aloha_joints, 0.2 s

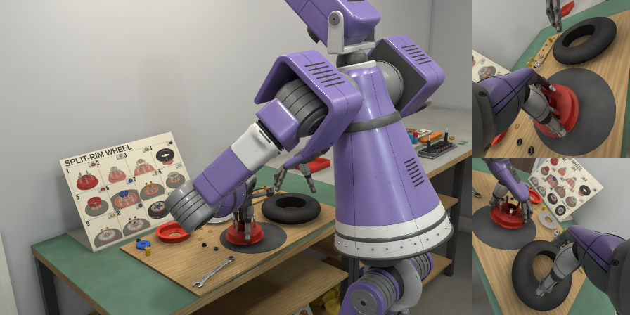R joints 51 70 -74 131 30 -48 45, 346 -179 114, 0 0 -100, 87 50 0, 96, tips 15 -12 123, 21 106 124, 4 106 125, -13 107 122. L joints 49 41 -77 113 23 -53 37, 366 33 43, 0 0 -100, -75 66 0, 96, tips 15 9 124, 21 -104 125, 4 -104 126, -13 -100 122. Torso joints 516. Base. Camera -591 967 709, 69 -65 -31, -70 -71 -5
[0.861, 0.709, -1.341, 1.976, 0.404, -0.916, 0.644, 1.00, 0.015, 0.009, 0.124, 0.021, -0.104, 0.125, 0.004, -0.104, 0.126, -0.013, -0.100, 0.122, 0.896, 1.226, -1.287, 2.285, 0.516, -0.830, 0.792, 1.00, 0.015, -0.012, 0.123, 0.021, 0.106, 0.124, 0.004, 0.106, 0.125, -0.013, 0.107, 0.122, 0.516, 0.000, 0.000, 0.000]

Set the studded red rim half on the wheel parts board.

[0.871, 0.651, -1.369, 1.951, 0.403, -0.921, 0.617, 0.87, 0.015, -0.027, 0.127, 0.020, -0.085, 0.129, 0.005, -0.093, 0.127, -0.012, -0.094, 0.123, 0.895, 1.225, -1.287, 2.285, 0.514, -0.831, 0.793, 1.00, 0.015, -0.012, 0.123, 0.021, 0.106, 0.124, 0.004, 0.106, 0.125, -0.013, 0.107, 0.122, 0.516, 0.000, 0.000, 0.000]
